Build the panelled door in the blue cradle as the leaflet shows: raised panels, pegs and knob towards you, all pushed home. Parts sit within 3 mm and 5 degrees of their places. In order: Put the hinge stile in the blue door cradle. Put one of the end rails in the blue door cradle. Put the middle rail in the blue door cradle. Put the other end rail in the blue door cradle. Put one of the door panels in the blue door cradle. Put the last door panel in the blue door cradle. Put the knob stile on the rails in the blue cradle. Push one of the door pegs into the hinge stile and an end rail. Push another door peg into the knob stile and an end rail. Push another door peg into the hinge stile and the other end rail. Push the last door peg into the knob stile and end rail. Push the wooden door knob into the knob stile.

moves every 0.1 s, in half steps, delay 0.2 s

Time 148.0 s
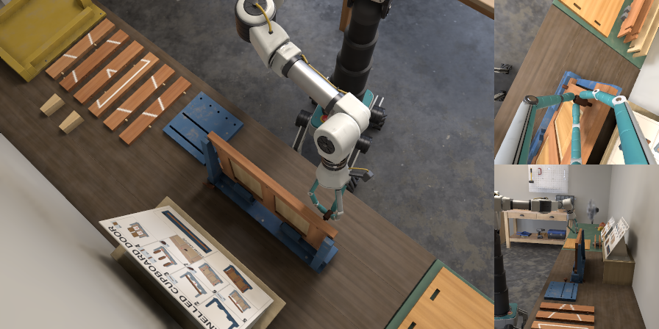C568 R537789329503594466429478433014t500489700i513506701m486507701e492716436

R500498498
R495498495
R492498489
R490498487
R492498487
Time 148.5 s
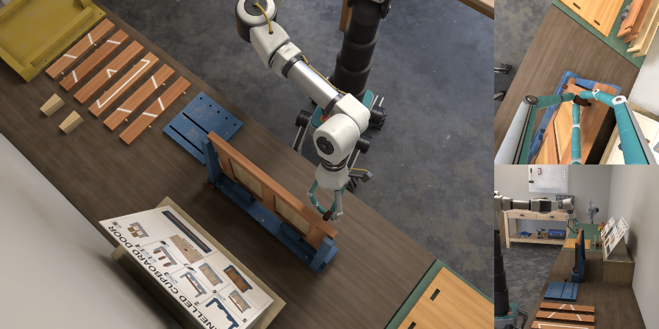C568 R536789328503594466429478433014t500489700i513506701m486507701e492716436

R493498491
hold
hold
hold
Ri503501500m497502500
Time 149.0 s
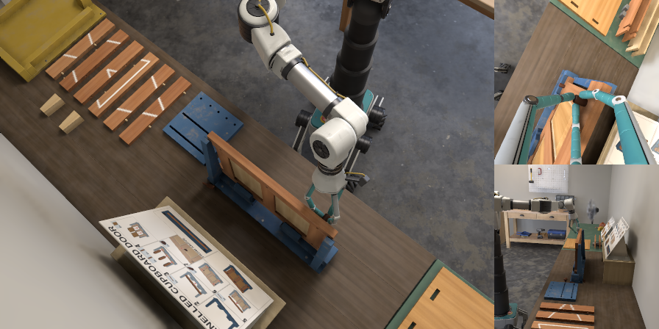C568 R534789327503594466429478432014t500489700i513505701m486506701e494716435

Ri502501499
Ri502502499
R502498500t500501500i503502500m497502500
Rt500502500i504503501m498501500
Rt500503499i503502501
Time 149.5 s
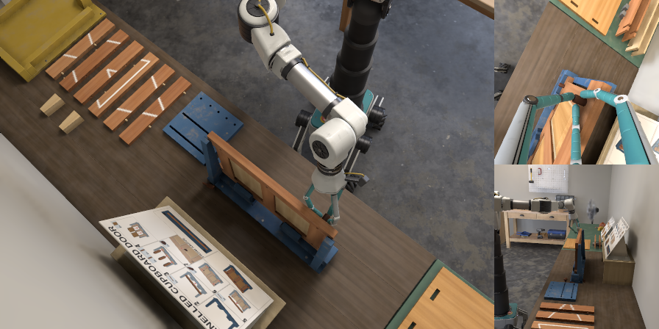C568 R534789326503594466429478433018t500488700i515507700m484508701e494716435

Rt500504499
Rm499501501
Rt500504499m499502501
Rm500502501
Rt500503499m501501500
Rt500502499m502501499
Rt500501499m503500499
Rm502500499
R502498500497500505500t500501499
R502498502491500509500t500501500m500501500
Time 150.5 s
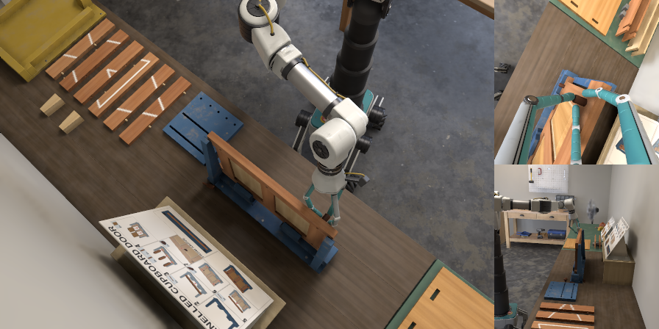C568 R534789326503594466429478433020t500489699i518509701m483508701e494716435

R502498502489500510500t500502500m498502501
R500498500m497502501e493494505
Rt500503500m496502501
R500498498498500502500
R507496503m498503501
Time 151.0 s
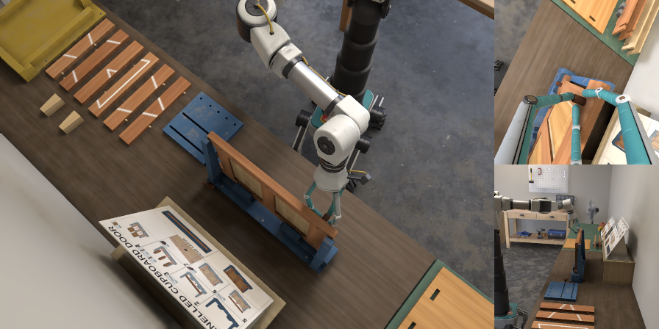C568 R534789326499593462430472434022t500488700i518509701m483508701e492716436

R514490512t500505499m499503501
R526478526t500505498m501503500
R541462542m502500499
R543460544t500500499m501499499
R529472530t500498501i501502499m499500499
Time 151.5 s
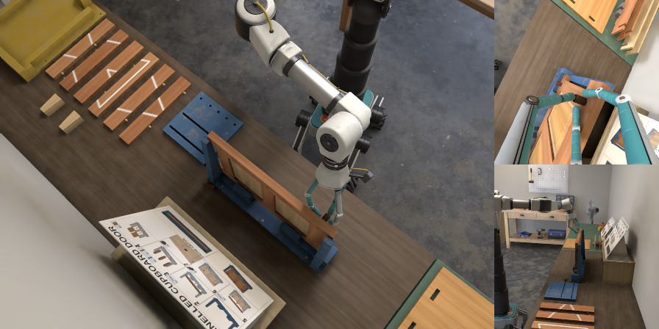C568 R536787328498592461430471434020t500492699i518509701m481511702e490713437

R514486514t500497501m498501499
Ri501502499
hold
Rm500500499
hold
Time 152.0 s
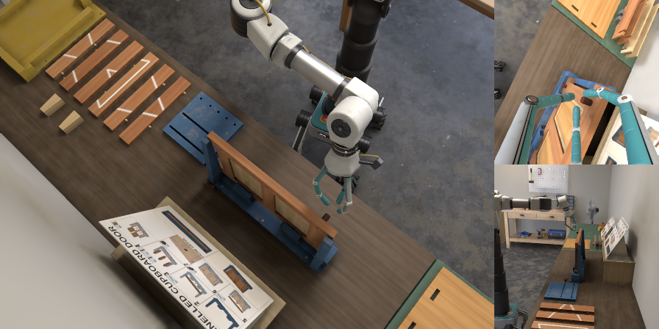C568 R540782333498592461431471434024t500489700i519510700m481511701e489712437

hold
hold
R506498501
hold
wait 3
Rt500506498i503502500m497502500
